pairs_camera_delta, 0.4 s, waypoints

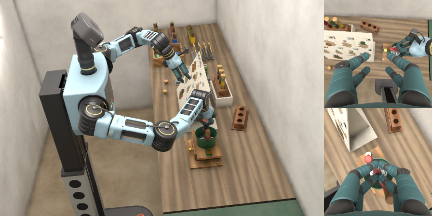R 218 59 1840, 24 47 85, 90 22 -38, 0, tips 19 -5 131, 19 7 131, -19 8 132, -19 -7 132. L 108 -155 1830, 53 64 55, 11 59 -80, 36, tips 18 26 132, 19 -26 131, -19 -26 131, -19 26 131. Base. Camera 2175, -8 -80 -60

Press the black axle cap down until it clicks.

R: position x=+1 y=+11 z=+9 rotation rx=-0.1 ry=-0.1 rz=+0.1 thumb thumb_x=+0 thumb_y=+4 thumb_z=-2 index index_x=+0 index_y=-5 index_z=-3 middle middle_x=+0 middle_y=-6 middle_z=-3 ring ring_x=+0 ring_y=+8 ring_z=-3 | L: position x=+1 y=+0 z=+0 rotation rx=+0.0 ry=+0.0 rz=+0.0 grip=-1 index index_x=+0 index_y=+0 index_z=+0 middle middle_x=+0 middle_y=+0 middle_z=+0 ring ring_x=+0 ring_y=+0 ring_z=+0 | base forward=+0 left=+0 turn_left=+0.0
